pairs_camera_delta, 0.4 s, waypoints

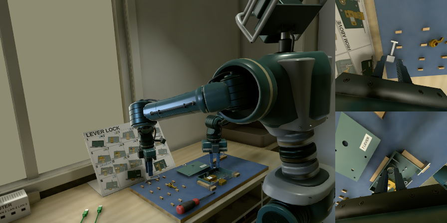R 222 253 1161, 6 98 19, 100 -5 -5, 17. L -85 280 1144, 6 98 19, 36 16 -92, 29. Base. Camera 550, -7 -98 -19

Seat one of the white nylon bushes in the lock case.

R: position x=-3 y=+12 z=-14 rotation rx=-0.2 ry=+3.1 rz=+0.4 grip=-8 | L: position x=+0 y=+0 z=+0 | base forward=+0 left=+0 turn_left=+0.0
